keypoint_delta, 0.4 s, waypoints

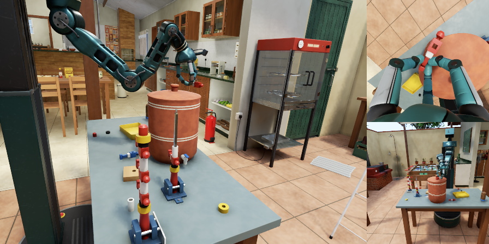R 35 120 1005, 22 97 -3, -64 12 -76, 8, tips 0 -17 152, 8 5 149, -10 6 150. Base. Camera 456, 1 30 95, 100 -4 0

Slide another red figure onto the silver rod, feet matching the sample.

R499485357495500473498499497t500510496i498497499m505495496 B500500500
